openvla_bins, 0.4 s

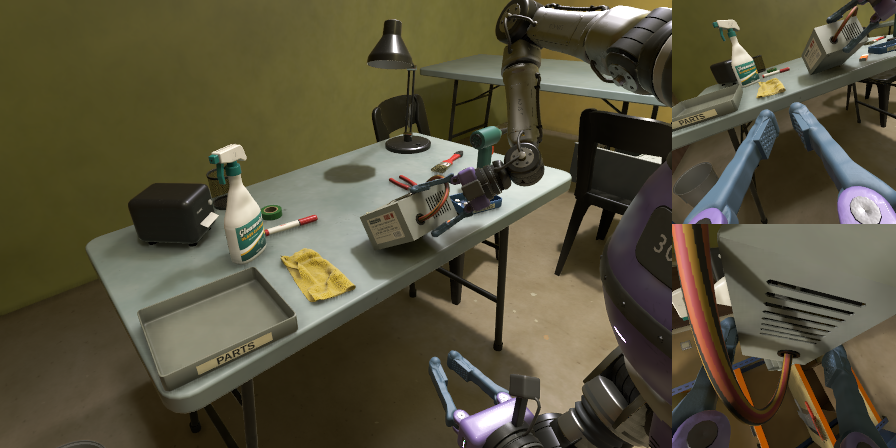R 195 -29 925, -84 41 35, 44 90 0, 86. L 156 201 608, -35 -46 82, 93 -23 27, 14. Camera 548, -7 -87 -48

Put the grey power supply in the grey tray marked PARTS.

108 106 140 87 148 97 197 128 128 128 128 128 128 35
